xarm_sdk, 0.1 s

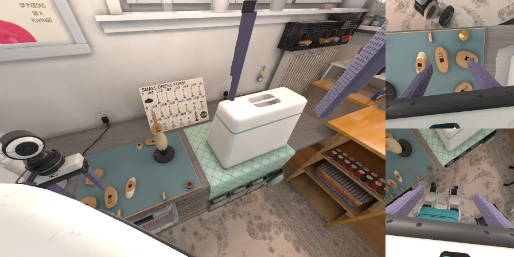R 370 -36 516, 0 0 -100, 0 -100 0, 128. L 173 459 127, -5 -11 -99, -74 67 -4, 88. Base. Camera 147 28 632, 67 25 -70, 35 -94 0
right.set_servo_cartesian([370.4, -35.7, 516.2, -179.9, 0.1, 0.1])
right.set_gripper_position(850)
left.set_servo_cartesian([172.5, 458.5, 126.7, -177.7, -6.7, -132.5])
left.set_gripper_position(585)
base.move(0.0, 0.0, 0.0)

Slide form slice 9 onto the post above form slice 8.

right.set_servo_cartesian([370.2, -35.6, 516.1, -180.0, 0.0, 0.1])
left.set_servo_cartesian([141.2, 495.0, 100.8, -179.4, -2.5, -149.4])
